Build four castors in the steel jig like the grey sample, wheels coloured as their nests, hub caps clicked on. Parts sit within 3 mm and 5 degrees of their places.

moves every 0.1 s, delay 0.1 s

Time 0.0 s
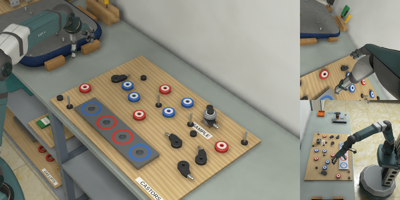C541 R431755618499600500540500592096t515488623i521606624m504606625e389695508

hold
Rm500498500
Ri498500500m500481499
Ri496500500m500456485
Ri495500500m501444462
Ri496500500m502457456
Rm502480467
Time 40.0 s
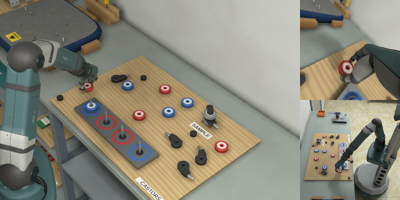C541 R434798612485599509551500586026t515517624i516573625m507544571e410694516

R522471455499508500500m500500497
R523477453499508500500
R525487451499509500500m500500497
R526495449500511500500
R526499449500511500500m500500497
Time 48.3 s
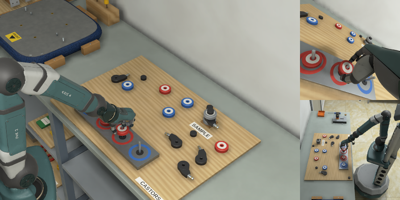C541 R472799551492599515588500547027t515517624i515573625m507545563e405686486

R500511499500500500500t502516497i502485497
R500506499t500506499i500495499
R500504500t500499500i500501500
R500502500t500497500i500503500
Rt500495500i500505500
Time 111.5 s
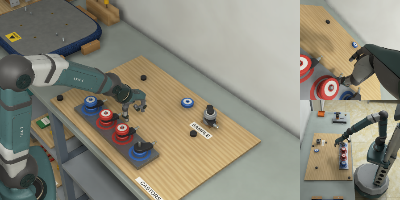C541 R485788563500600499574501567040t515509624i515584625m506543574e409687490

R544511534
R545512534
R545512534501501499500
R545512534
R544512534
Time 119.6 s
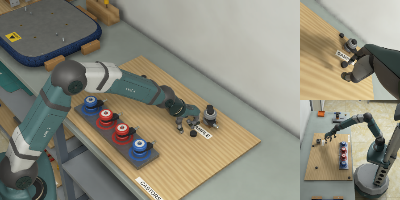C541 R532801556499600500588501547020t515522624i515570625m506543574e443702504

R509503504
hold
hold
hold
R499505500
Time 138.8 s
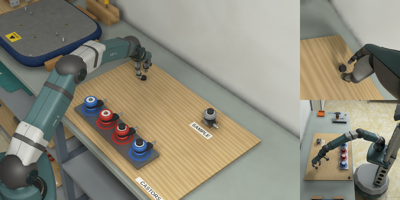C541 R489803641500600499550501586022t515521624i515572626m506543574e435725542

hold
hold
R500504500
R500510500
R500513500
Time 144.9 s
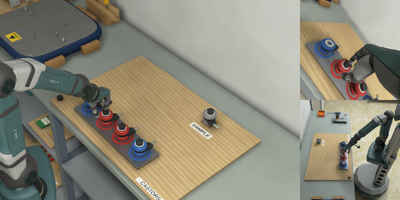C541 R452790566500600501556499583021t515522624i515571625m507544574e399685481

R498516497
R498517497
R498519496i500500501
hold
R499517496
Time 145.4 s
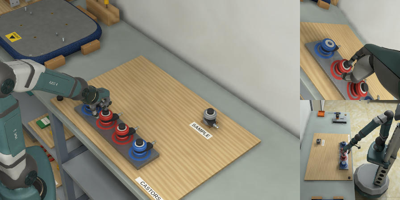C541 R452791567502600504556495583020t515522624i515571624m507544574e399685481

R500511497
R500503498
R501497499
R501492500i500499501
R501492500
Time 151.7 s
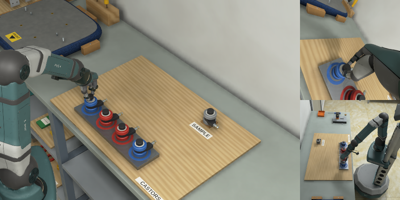C541 R439792590500600500538500593010t515529624i515565625m507544563e405687496

R500503500t500503499i500497499m500501500
R500502500t500499500i500501500m500499500
R500501500t500497500i500503500m500499501
Rt500495500i500505500
Rt500496500
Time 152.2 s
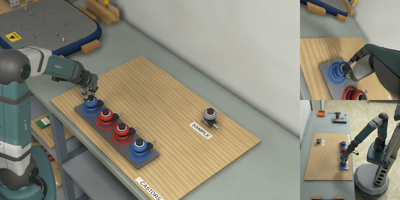C541 R439793590500600500538500593014t515527624i515567625m507544563e405687497

Rt500496500i500502500m500500503
R500499500i500501500m500500506
R500495500m500499507
R500492500m499500506
R499490498i500501500m499500505
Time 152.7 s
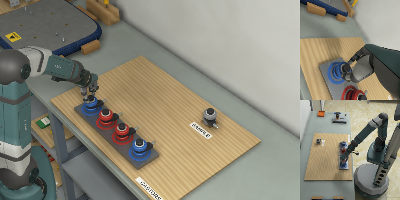C541 R439792590500600500538500593019t515523624i515570625m507543569e405687496

R498491495m500500502
R496494490m500500502
R495497487
R496500489
R497503493500500500500
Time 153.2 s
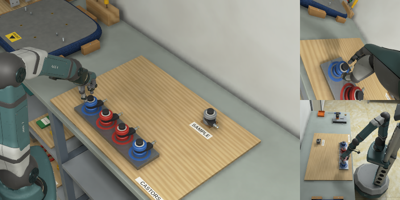C541 R438789586500600500538500593020t515523624i515572625m506543573e403686491

R498507496
R499509498
R500511499
R499515498
R499517497i500500501
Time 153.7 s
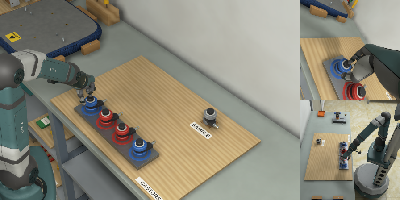C541 R437791585501600501538499593020t515523624i515571625m506543574e403686490

R499518496
R500518496i500501502
R500517496
R500511497i500502502
R501504498i500502502
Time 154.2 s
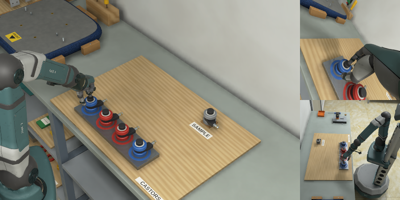C541 R437791585502600504538495593020t515523624i515570624m506543574e403686490

R501498499
R501493500
R501493501
R501495500i500499499
hold
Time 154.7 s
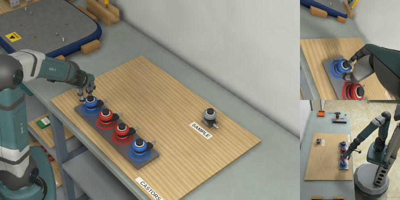C541 R437789585500600500538500593021t515523624i515573626m506543574e402686489

Ri500499499
R501500499t500494500i500505500
R507497496500502500500t500487500i500513500
R515494491500504500500
R527495484500508500500
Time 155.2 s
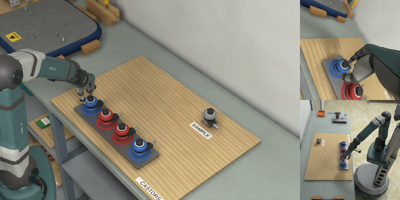C541 R438788584500600500539500592027t515518624i515576626m506543574e402686488

R538499478500511500500
R546501474500513500500
R549501472500514500500
R550501471500514500500
R551502471500514499500
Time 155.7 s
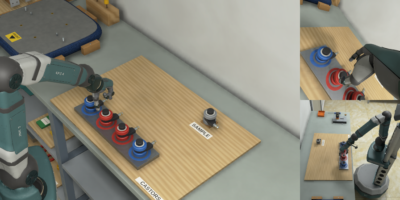C541 R456787574500600500556500583039t515510624i515584625m506543574e403686486

R551502471500514499500
R551503470500514500500
R550507470500513500500
R549512471500512499500
R548516471500512499500
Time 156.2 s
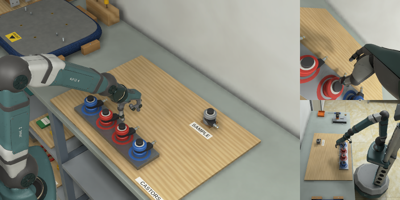C541 R481788560499600500575500567040t515510624i515584625m506543574e408686489

R544516473500510499500
R534514478499508500500
R524509485500505500500
R513505491500503499500
hold
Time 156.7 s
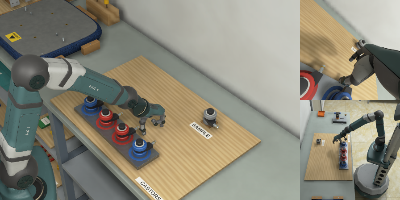C541 R500795549499600500584501554040t515510624i515584625m506543574e419689493

hold
R501500499
hold
hold
R500505500
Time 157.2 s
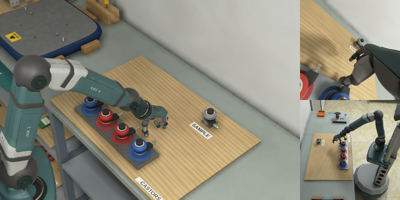C541 R501796548500600500585500553040t515510624i515584625m506543574e420689493

R500511499
R499511496
R500508492500501500500
R503504490500503500500
R507502490500503500500
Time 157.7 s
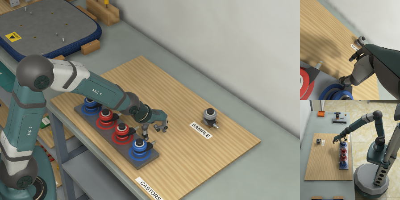C541 R501800547500600500585500552040t515510624i515584625m506543574e421690494

R506500494
hold
hold
R500500499
hold
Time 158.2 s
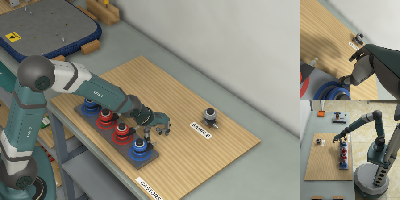C541 R503800544500600500587500550040t515510624i515584625m506543574e422690493

hold
hold
R500491501
R499480503
R495466507500498500500
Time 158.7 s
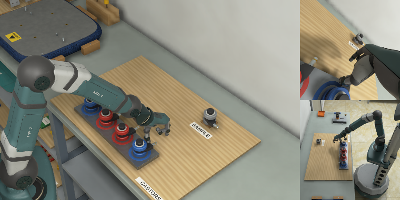C541 R503799544500600500587500550040t515510624i515584625m506543574e421690493

R492457512500497500500t500494500i500505500
R487452517500495500500t500483500i500517500
R483452520500494500500t500479499i500519499
R481453520500494500500i500515498
R482456520500494501500
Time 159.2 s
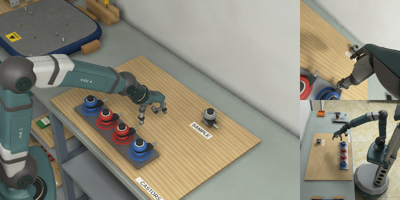C541 R498778551501600500583499556062t515495624i515600626m506543574e410686487

R486465517500495501500
R491476512500497500500
R495488506
hold
hold
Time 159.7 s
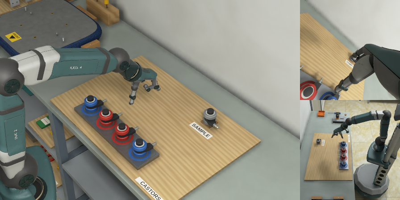C541 R492762557501600500579499561071t515488623i515604624m506543574e404686484

hold
hold
hold
hold
hold
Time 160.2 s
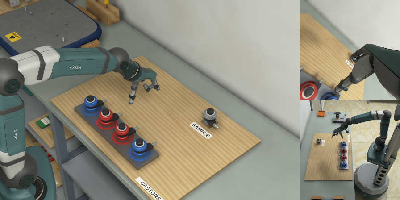C541 R492762557500600500579500561071t515488623i515604624m506543574e404686484

hold
hold
hold
hold
hold
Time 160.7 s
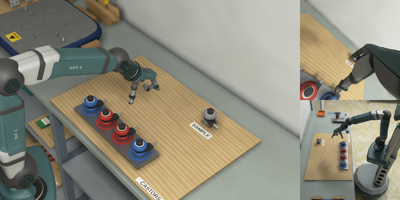C541 R492762557500600500579500561071t515488623i515604624m506543574e404686484

done
